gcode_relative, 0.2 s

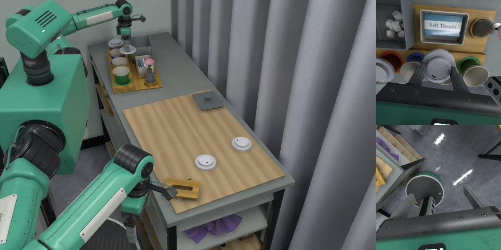R 355 -372 260, -1 0 -100, -23 -97 0, 110. L 220 799 159, 0 0 -100, 8 -100 0, 54. Base. Camera 450 -998 1080, 4 78 -63, 100 -4 1

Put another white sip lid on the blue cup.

T1 G91 G1 X0.1 Y0.4 Z0.1
T2 G91 G1 X-5.4 Y5.1 Z-3.2 A0.0 B0.0 C0.0 S52.5
